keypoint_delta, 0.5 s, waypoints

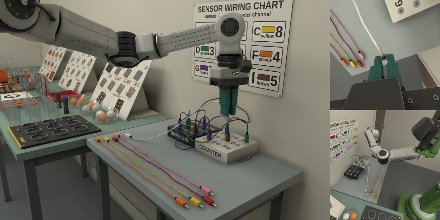R 176 228 772, 2 100 -4, 91 0 41, 11. Base. Camera 418, 0 28 96, 100 0 0

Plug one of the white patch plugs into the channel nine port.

R527495524487496563467496553 B500500500
